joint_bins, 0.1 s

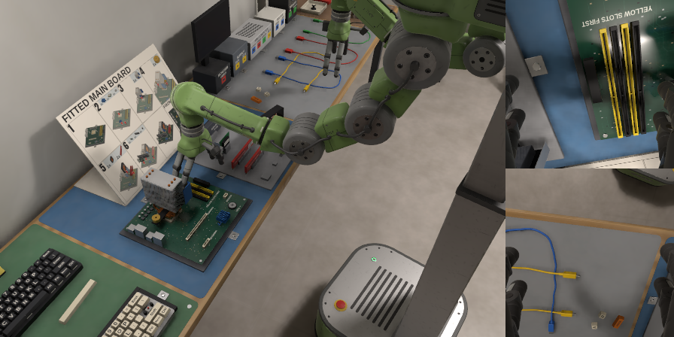R joints 6 -20 80 56 113 156 -3, 480 -236 159, 0 0 -100, -34 94 0, 126, tips 18 -74 147, 18 74 147, -18 74 147, -18 -74 147. L joints 18 20 20 65 131 132 21, 558 354 50, 0 0 -100, 4 100 0, 126, tips 15 72 148, 18 -74 147, -18 -74 146, -18 74 147. Torso joints 742. Base. Camera -148 958 930, 46 -56 -69, -78 -63 -2

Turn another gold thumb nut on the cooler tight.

128 130 127 127 128 128 128 255 128 128 128 128 128 128 128 128 128 128 128 128 130 141 119 116 135 117 133 255 130 128 128 128 128 128 128 128 128 128 128 128 128 128 128 128
